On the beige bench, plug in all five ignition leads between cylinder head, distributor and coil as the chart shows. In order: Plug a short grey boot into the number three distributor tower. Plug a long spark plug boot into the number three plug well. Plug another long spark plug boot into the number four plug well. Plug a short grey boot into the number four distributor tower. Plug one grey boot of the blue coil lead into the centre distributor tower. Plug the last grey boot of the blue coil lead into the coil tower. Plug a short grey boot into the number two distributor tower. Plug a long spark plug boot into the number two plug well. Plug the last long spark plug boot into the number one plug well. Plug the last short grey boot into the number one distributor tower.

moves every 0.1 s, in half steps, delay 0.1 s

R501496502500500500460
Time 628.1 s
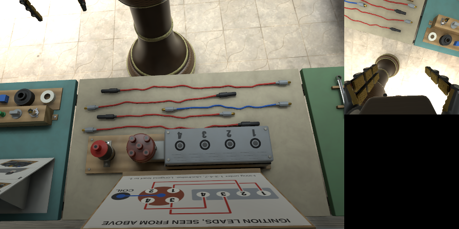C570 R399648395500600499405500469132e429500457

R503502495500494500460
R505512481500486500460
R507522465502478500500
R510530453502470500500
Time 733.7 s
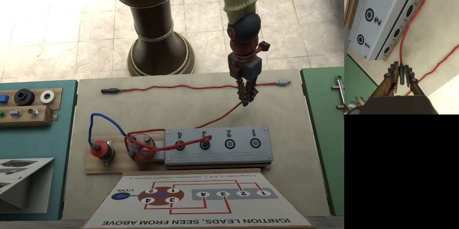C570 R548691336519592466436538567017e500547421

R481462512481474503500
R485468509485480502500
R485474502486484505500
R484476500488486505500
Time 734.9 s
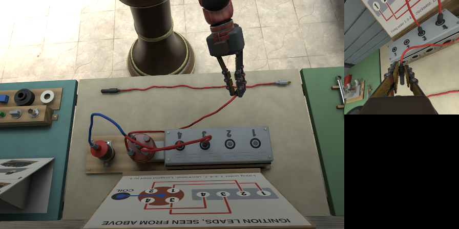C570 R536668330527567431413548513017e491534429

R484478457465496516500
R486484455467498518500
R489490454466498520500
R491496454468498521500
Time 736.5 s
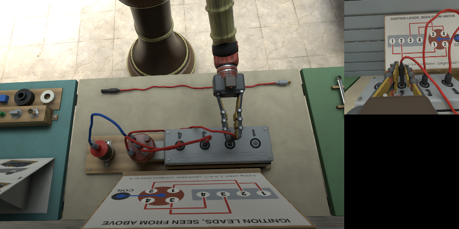C570 R531673298501509400400500499017e503576416

R498496501
R498496500
R501498496498500501500
R503502497496500501500
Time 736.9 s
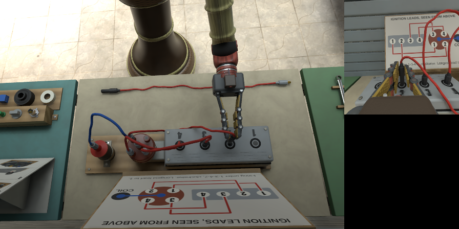C570 R531673298502509400400501498017e503577415

R500504498496500501500
R500504500
R498506500
R498512501
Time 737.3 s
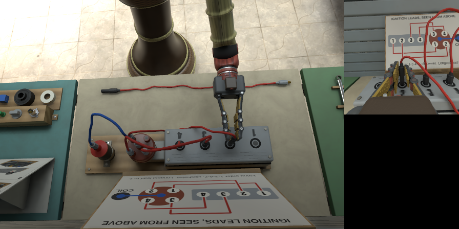C570 R532675297501507400400500499017e503581415

R498520501
R498526501
R497528503
R497532503500498500500
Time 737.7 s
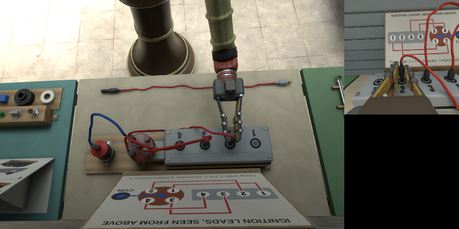C570 R532679297501506400400500499017e504586414

R497532503
R497536503
R497534503
R497524503
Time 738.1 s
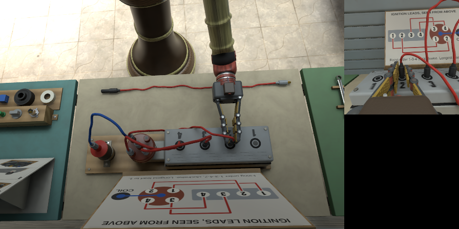C570 R532683297501504400400500499017e504592414

R497512503
R497502505
R497496505
R497492505
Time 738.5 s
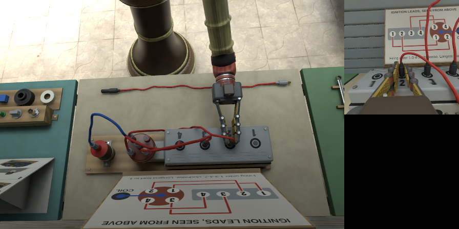C570 R532684297502505400400500498017e504590414

R497490505
hold
hold
R497492503
